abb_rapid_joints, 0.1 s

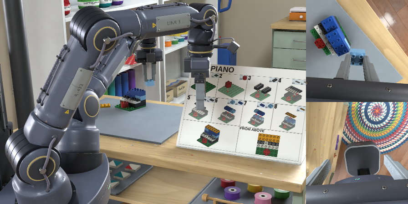R joints -37 39 5 65 -18 91 43, 440 40 258, 0 0 -100, 0 -100 0, 110. L joints 63 44 -39 28 25 92 29, 191 793 132, 0 0 -100, 93 37 1, 24. Torso joints 429. Base. Camera 494 -1295 642, -13 95 -28, 99 13 -3
T_ROB_R: MoveAbsJ [-36.5,38.7,4.9,64.9,-17.6,90.6,43.0], vmax, fine, tool0;
T_ROB_R: g_MoveTo 110.0;
T_ROB_L: MoveAbsJ [62.9,43.9,-39.5,28.3,25.0,92.3,29.4], vmax, fine, tool0;
T_ROB_L: g_MoveTo 24.5;
Set_torso [429.4];
Set_base [0.0,0.0,0.0];

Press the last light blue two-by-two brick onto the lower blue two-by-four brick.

T_ROB_L: MoveAbsJ [70.4,45.0,-39.8,24.1,28.3,94.7,42.0], vmax, fine, tool0;
T_ROB_L: g_MoveTo 0.5;
